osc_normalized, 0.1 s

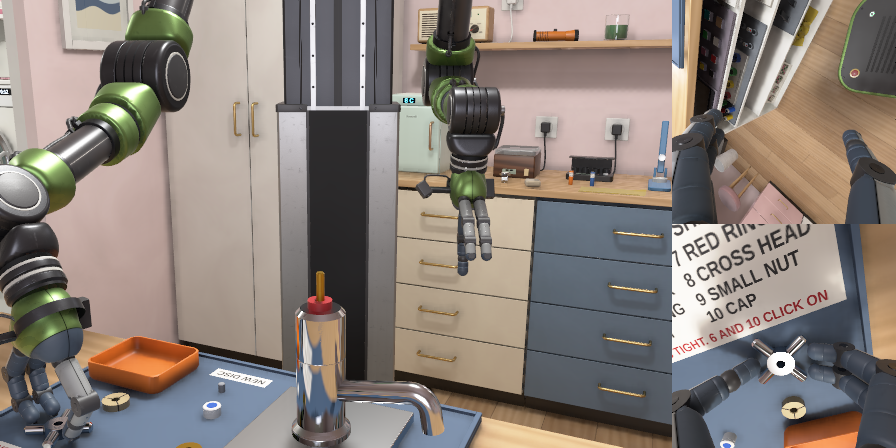R 657 -271 12, 0 1 -100, -62 -78 0, 45, tips 0 -32 129, 12 30 130, -12 31 131. L 254 219 84, 44 0 -90, -90 0 -44, 126, tips 0 75 145, 12 -74 147, -12 -74 147. Base. Camera 1268 41 375, -97 -3 -22, -3 100 0

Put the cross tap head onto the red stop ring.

[0.000, 0.000, 0.000, 0.000, 0.000, 0.000, 0.28, 0.000, 0.000, 0.000, 0.000, 0.000, 0.000, 0.000, 0.000, 0.000, 0.000, 0.000, 0.000, 0.000, 0.000, 0.000, -1.00, 0.000, 0.000, 0.000, 0.000, 0.000, 0.000, 0.000, 0.000, 0.000, 0.000, 0.000, 0.000]
